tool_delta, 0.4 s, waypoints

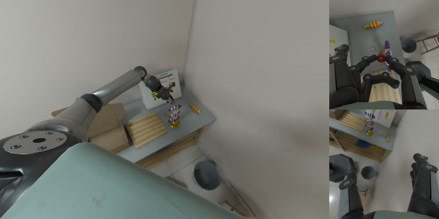R 569 339 75, -34 65 68, 66 -35 66, 126, tips 0 -75 145, 23 74 147, 0 74 147, -23 74 147. L 56 582 542, 56 81 15, 25 1 -97, 17, tips 0 11 146, 23 -84 142, 0 -24 146, -23 22 97. Base. Head 23 52. Camera 888, 0 78 62, 100 0 0

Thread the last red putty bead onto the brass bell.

R499500500500500500500 L517521519500500500485t500497498i500500500m500504499r500500500 B500500500
